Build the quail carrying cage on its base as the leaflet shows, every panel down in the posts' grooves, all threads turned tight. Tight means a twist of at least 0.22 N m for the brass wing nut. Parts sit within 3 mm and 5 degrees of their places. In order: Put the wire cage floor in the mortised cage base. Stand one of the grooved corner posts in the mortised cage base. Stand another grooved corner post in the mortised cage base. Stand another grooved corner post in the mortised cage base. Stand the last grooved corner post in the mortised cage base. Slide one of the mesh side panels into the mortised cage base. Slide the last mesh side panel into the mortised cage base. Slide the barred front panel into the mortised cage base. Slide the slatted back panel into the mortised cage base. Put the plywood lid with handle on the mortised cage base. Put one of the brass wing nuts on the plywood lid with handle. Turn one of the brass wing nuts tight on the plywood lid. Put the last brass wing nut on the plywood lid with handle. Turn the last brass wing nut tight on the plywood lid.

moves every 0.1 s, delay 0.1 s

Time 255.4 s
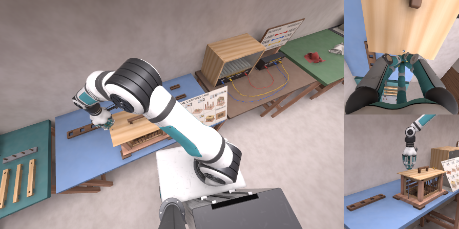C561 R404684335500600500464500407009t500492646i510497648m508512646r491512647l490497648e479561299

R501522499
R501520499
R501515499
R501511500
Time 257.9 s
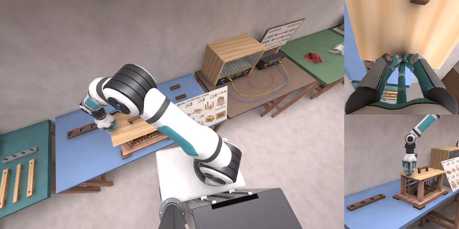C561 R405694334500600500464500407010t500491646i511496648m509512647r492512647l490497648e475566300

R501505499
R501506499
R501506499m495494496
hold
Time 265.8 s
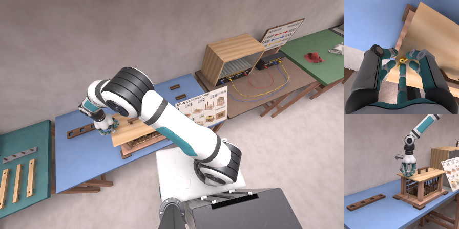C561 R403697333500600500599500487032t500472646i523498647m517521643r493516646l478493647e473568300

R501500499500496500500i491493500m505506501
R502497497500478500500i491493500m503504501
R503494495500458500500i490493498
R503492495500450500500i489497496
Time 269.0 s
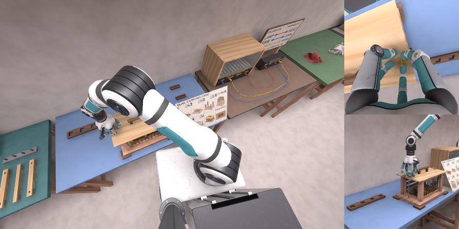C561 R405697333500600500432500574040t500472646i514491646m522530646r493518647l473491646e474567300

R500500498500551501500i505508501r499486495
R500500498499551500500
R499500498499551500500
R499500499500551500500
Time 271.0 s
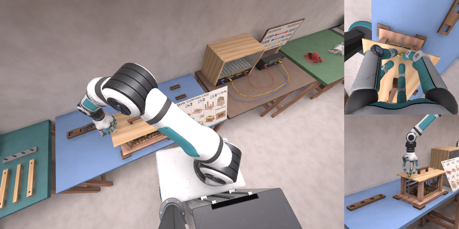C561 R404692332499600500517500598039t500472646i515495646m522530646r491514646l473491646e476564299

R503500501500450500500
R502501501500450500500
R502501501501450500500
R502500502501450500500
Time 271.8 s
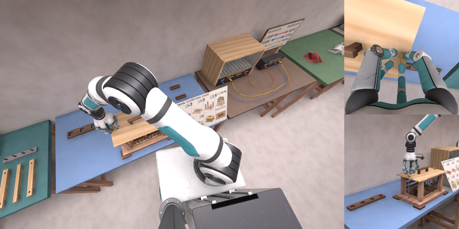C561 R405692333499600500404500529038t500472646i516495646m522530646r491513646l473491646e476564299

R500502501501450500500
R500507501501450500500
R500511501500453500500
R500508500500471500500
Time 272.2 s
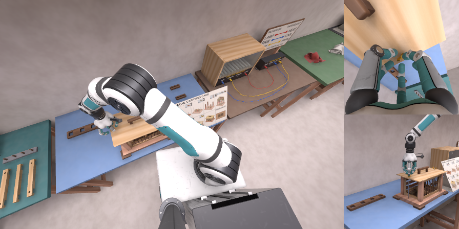C561 R404694334500600500416500446038t500472646i516495646m522530646r491513646l473491646e475566300

hold
hold
hold
R502504500500521500500
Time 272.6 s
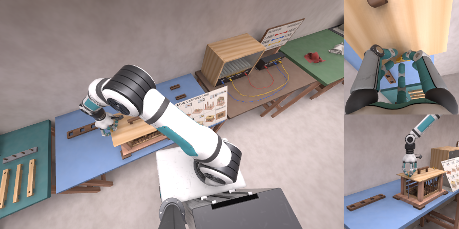C561 R404695334500600500426500433038t500472646i516495646m522530646r491513646l473491646e474567300

R503508499500543500500
R503506499500550500500
R502502498500550500500
R502501498500550500500
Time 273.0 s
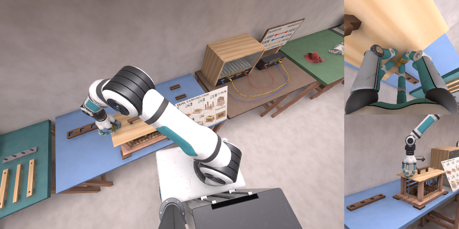C561 R405697334500600500401500488039t500472646i516494646m522530646r491514647l473491646e474568301

R502501498500550501500r499498500
R502500497500550501500i501507501r496494499
R501501497500551500500r495491498
R501501498499551500500r497489497
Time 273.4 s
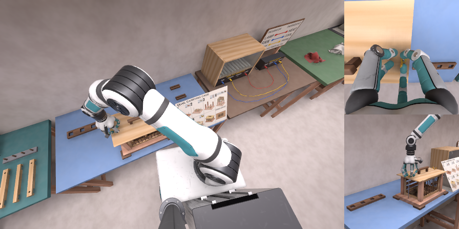C561 R405697333500600500420499560041t500472646i513490647m522530646r493518648l473491646e474567300

R501501498499551500500i503509501r498487496
R501501498500551500500i504509500r499486495
R500501498500550500500
R500501498500550500500
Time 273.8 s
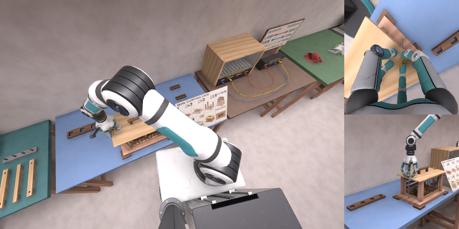C561 R405697332500600500476500597039t500472646i514491648m522530646r492516647l473491646e474567300

R500500499500551500500
R499500499499551500500
R499500499500551500500
R499500499500551500500
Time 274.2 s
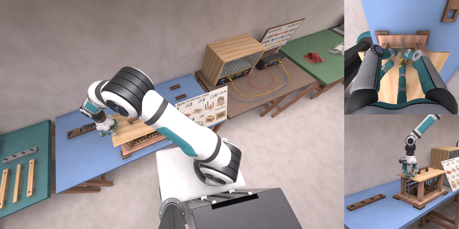C561 R404697332500600500559500581039t500472646i515492647m522530646r492514647l473491646e473568300

R499500500500551501500
R499500501500551501500
R499500501500551500500
R499499500500535500500
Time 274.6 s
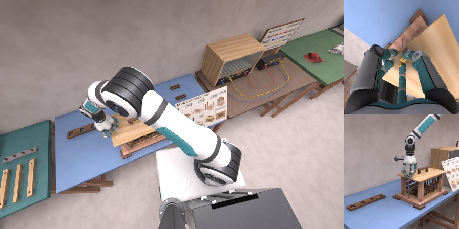C561 R403697332500600500599500516039t500472646i516492647m522530646r492514647l473491646e473568300

R500495499500495500500
R502491499500462500500
R502489499500451501500
R503490499500450501500i498502498r500502500
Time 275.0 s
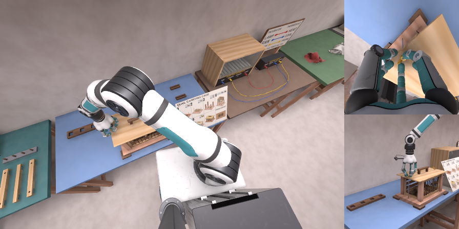C561 R403695332500600500594500534037t500472646i517496648m522530646r490509645l473491646e474567299

R504493499500451500500r501508502
R504496499500450500500i498497499r500508503
R503498500500450500500i500498500r499503501
R503500501501450500500
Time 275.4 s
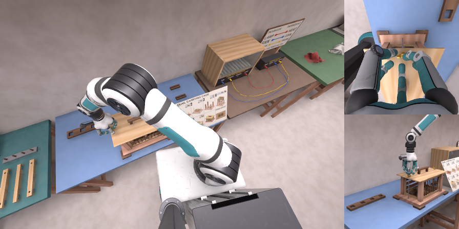C561 R404692332500600500543500590039t500472646i515496646m522530646r491514646l473491646e475565299

R503501501500450500500
R503501500500450500500
R502500501500450500500
R502500501500450500500
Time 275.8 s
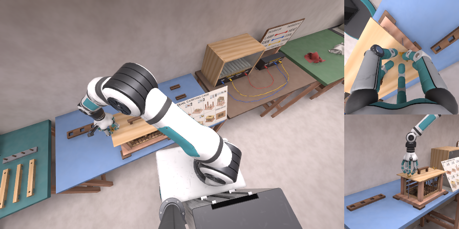C561 R405692332500600500468500595039t500472646i515495646m522530646r490514646l473491646e476564299

R502501502500450500500
R502500502500450500500
R501500502500450500500
R500500501500450500500
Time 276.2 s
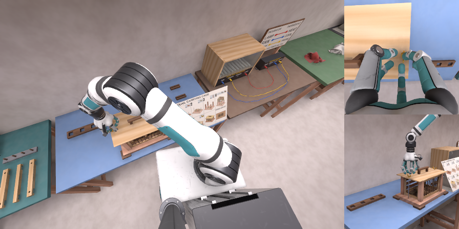C561 R405692333500600500411500545039t500472646i515495646m522530646r490514646l473491646e476564299

R500501501500450500500
R500501501501450501500
R500505501501450501500
R500510501500450500500
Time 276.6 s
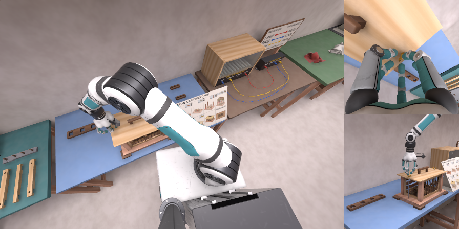C561 R405692334499600500405499470039t500472646i515495646m522530646r490514646l473491646e476565300

R500512500500476500500
R502510499500518500500
R503508499500543500500
R502504499500550500500
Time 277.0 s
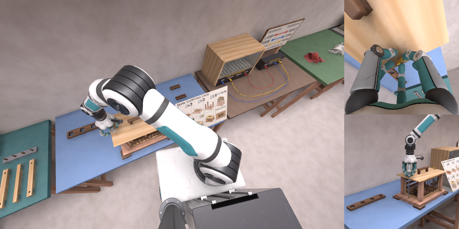C561 R405697334500600500408500461039t500472646i515495646m522530646r490514646l473491646e474567301

R502501498500551500500r500499500
R502501497500550500500i501503501r500497500
R502501497500550500500i502509501r498492499
R502501498500551500500i503509502r496489499
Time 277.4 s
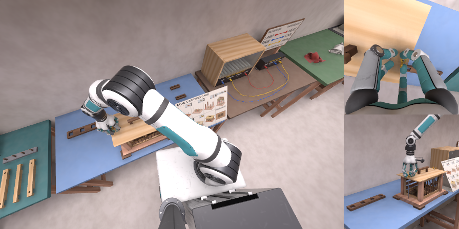C561 R405697333500600500404500528041t500472646i513489646m522530646r493519647l473491646e474568300

R501501498500551500500i504509502r497488498
R501501498499551500500i504509501r498487497
R500502498499551500500i504509499r499486495
R500502498500551500500
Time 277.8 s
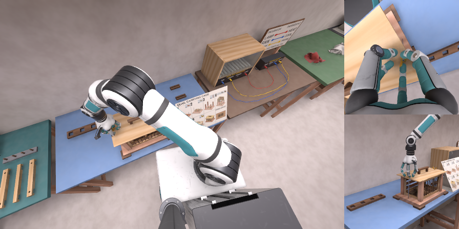C561 R405697333500600500460500592040t500472646i514490648m522530646r493516648l473491646e474567300

R500502498500551500500
R500501498500551500500
R499501498500550500500
R499501499500550500500
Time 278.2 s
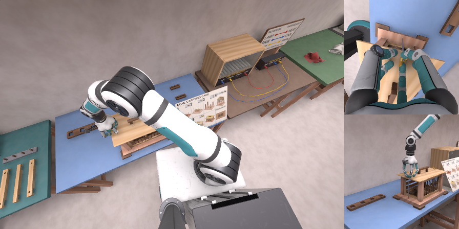C561 R404697332500600500535500594039t500472646i515490647m522530646r492515648l473491646e474567300

R499501499500551501500
R499501500500551501500
R499501501499551500500
R499501501499551500500
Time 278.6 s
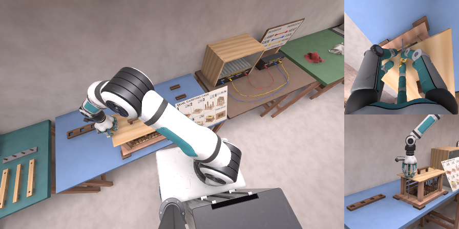C561 R403697332500600500590500543039t500472646i515490647m522530646r492515648l473491646e473568300

R499501501500549500500
R499501501501532500500
hold
R501501500500502501500
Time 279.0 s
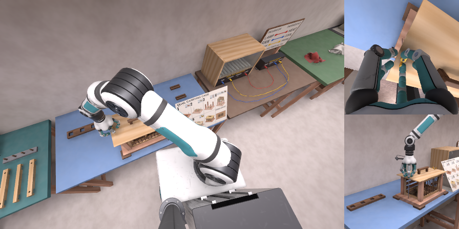C561 R403697332501600500599499487039t500472646i515490646m522530646r492515648l473491646e473569300

hold
hold
R501497500500479500500
R502492499500458500500
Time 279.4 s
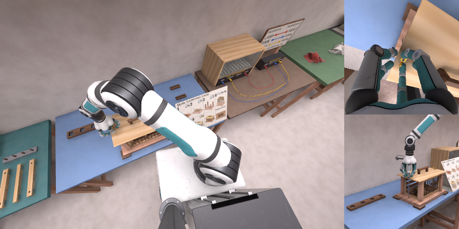C561 R403697332500600500600500492039t500472646i515490647m522530646r492515648l473491646e473568300

R502490499500451501500
R502489499500450501500i498503499r500502499
R503493499500450500500r501508500
R504496499500450500500i498498500r500509502
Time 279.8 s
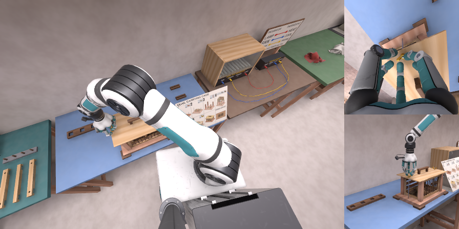C561 R403693332499600500578501563036t500472646i517497647m522530646r491508645l473491646e475566299

R504497499500450500500i499498500r499503501
R503498500501450500500
R503500501501450500500i500499500
R503501501500450500500
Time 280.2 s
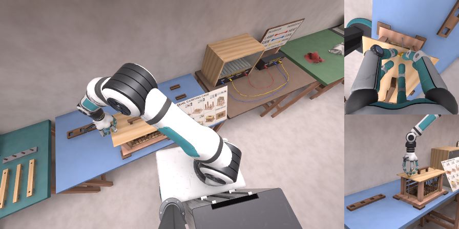C561 R404692332500600500512500599039t500472646i515495646m522530646r490514646l473491646e476564299

R503501501500450500500
R502501501500450500500
R501500501500450500500
R501500502500450500500
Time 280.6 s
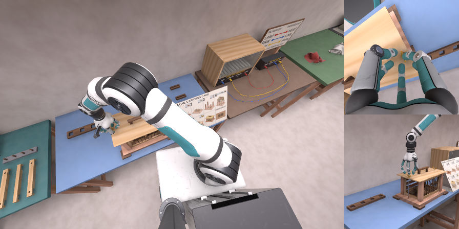C561 R405692333500600500447500585039t500472646i515495646m522530646r490514646l473491646e476564299

R501500502500450500500
R501501502500450500500
R501501501501450500500
R500500501501450500500
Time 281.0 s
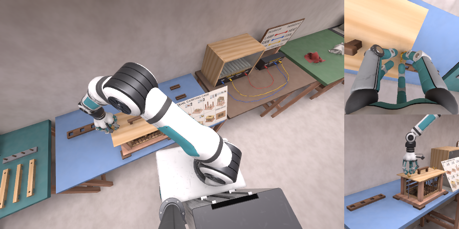C561 R405692334500600500401500514039t500472646i515495647m522530646r490514646l473491646e476565300

R500503501500450500500
R500509501500450500500
R500512500500466500500
R501511499500505500500
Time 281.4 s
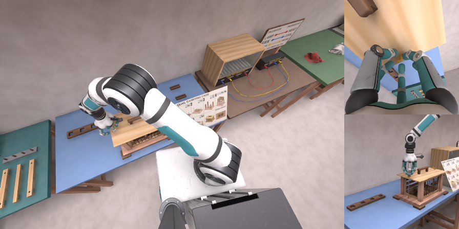C561 R404694334500600500414500449039t500472646i515495647m522530646r490514646l473491646e475566300

R502509499500538500500
R503505499500549500500
R503502498500550500500
R502500498500550500500r500499500
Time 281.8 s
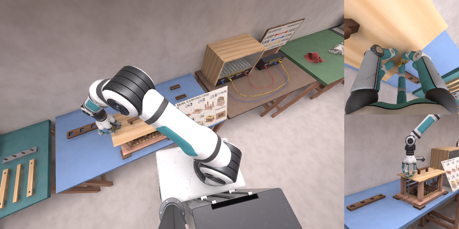C561 R405698334500600500400500493039t500472646i515493647m522530646r491515647l473491646e474568301

R502501498500551500500i501504500r499495500
R502501498500551500500i503509500r496489499
R501501497500551500500i504509501r496489499
R500501497500551500500i504509501r497488498
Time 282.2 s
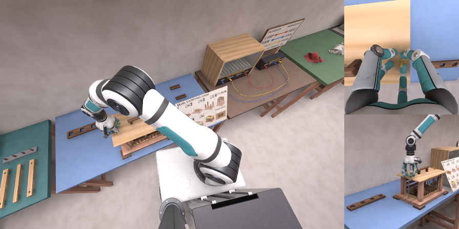C561 R405698333500600500424500565040t500472646i514491647m522530646r492516648l473491646e474567300

R501501498500550500500i503509501r498488496
R501501498500550500500r498487495
R500501498500551500500
R499501498500551500500
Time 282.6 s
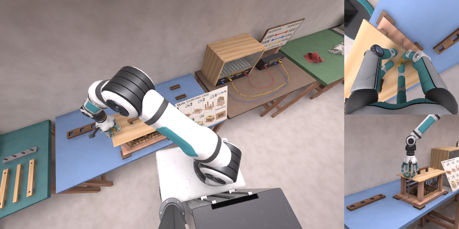C561 R405698332500600500482500598038t500472646i516495648m522530646r491512647l473491646e474567300

R499500499500550501500
R500500499500550501500
R500500499499551500500
R499501500499551500500
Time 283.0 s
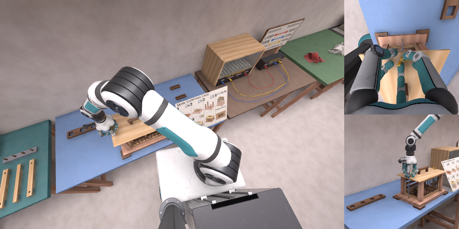C561 R404698332500600500563500577038t500472646i516495648m522530646r490511647l473491646e473568300

R499501500500551500500
R499500501500550500500
R500500501500550500500
R500498500500524500500
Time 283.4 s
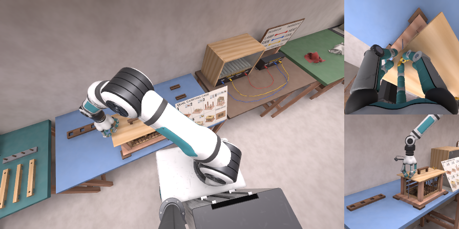C561 R403698332500600500598500520038t500472646i516495648m522530646r490511647l473491646e473568300

R501494499500482500500
R502490499500457500500
R503489499500451500500i498498498r502504500
R503492499500450500500i497494498r504510501
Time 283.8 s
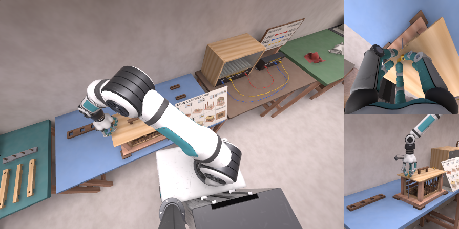C561 R403695332500600500592500539036t500472646i518500648m522530646r488504644l473491646e474567299

R503495499500450500500i497495498r502510502
R503496499500450500500i500499500r500503501
R504498500500450500500
R504500501500450500500
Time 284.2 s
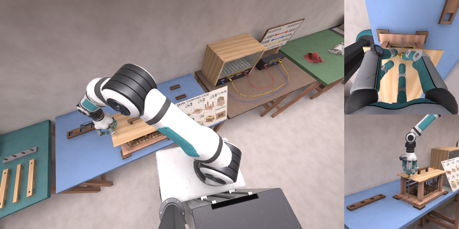C561 R404692332500600500538500592039t500472646i515495646m522530646r491514646l473491646e475565299

R503501501500450500500
R502501501500450500500
R502500501500450500500
R502500501500450500500
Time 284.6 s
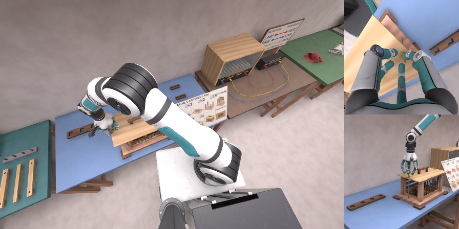C561 R405692332500600500463500593039t500472646i516495647m522530646r491513647l473491646e476565299

R502500502500450500500
R501501502500450500500
R501501501500450500500
R500500501500450500500
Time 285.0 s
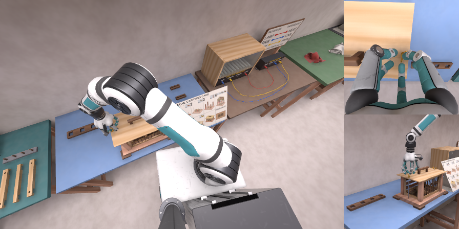C561 R405692333500600500408500540039t500472646i516495647m522530646r491513647l473491646e476565299

R500500502500450500500
R500502501500450500500
R500507501500450501500
R499511501500452501500
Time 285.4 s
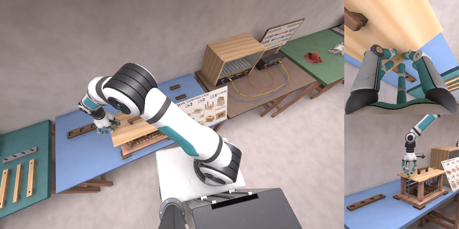C561 R404693334500600500406500465039t500472646i516495647m522530646r491513647l473491646e475565300

R500508500500469500500
R501503499501489500500
hold
hold
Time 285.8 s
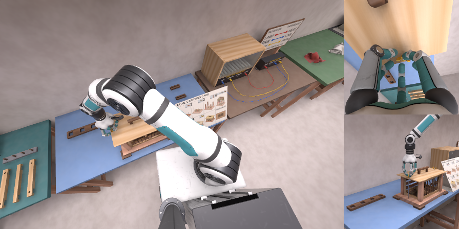C561 R404696334500600500426500433039t500472646i516495647m522530646r491513647l473491646e474567300

R502504500500522500500
R503508499500543500500
R503507499500550500500
R502502498500550500500
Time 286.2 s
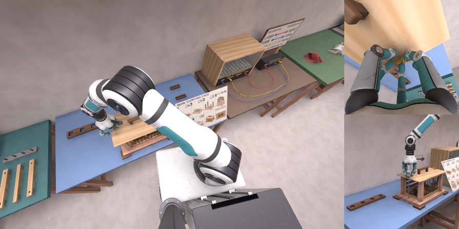C561 R405698334500600500405500469039t500472646i516495647m522530646r491513647l473491646e474568301

R502500498500550500500
R502500498500550501500
R502501497500550501500i500503500r499498499
R501501497499550500500i501507500r497494498
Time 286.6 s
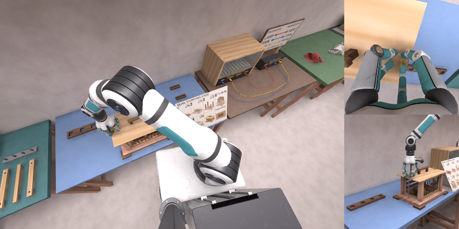C561 R405698333500600500410500544040t500472646i514491647m522530646r492517647l473491646e474568300

R501501498499550500500i502509500r496489497
R501501498500551500500i503509500r498487497
R500500498500551500500i503509500r498487497
R500500498500551500500i503509499r498487496
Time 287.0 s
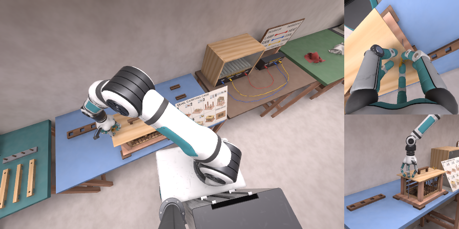C561 R405698332500600500458500591039t500472646i514493647m522530646r491515647l473491646e474567300

R500501498500551500500
R499501498500550500500
R499500499500550501500
R499500500500551501500
